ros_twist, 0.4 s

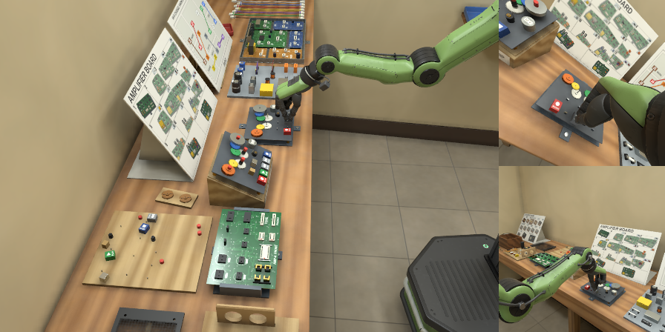R 696 -252 49, -1 -4 -100, 99 -17 0, 0, tips 15 39 125, 17 52 126, 6 44 74, -10 40 66. Base. Camera 859 990 894, -2 -77 -64, -100 5 -2

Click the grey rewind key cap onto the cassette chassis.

twist: {linear: {x: -0.004, y: 0.000, z: -0.023}, angular: {x: 0.00, y: 0.00, z: 0.00}}
gripper: {position: 0.000}
thumb: {thumb_x: 0.004, thumb_y: 0.030, thumb_z: -0.015}
index: {index_x: 0.006, index_y: -0.031, index_z: -0.012}
middle: {middle_x: 0.000, middle_y: 0.000, middle_z: -0.010}
ring: {ring_x: 0.000, ring_y: -0.001, ring_z: -0.010}
cmd_vel: {linear: {x: 0.000, y: 0.000}, angular: {z: 0.000}}
